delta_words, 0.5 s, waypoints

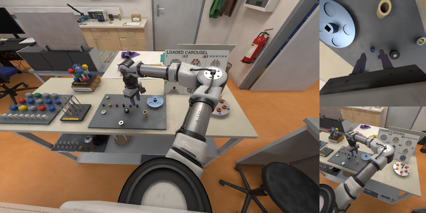R -148 479 464, 0 100 0, -45 0 -89, 40. Base. Camera 544, 0 75 66, 100 0 0

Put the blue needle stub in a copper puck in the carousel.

R right 1 down 28 tipaway 0 B500500500
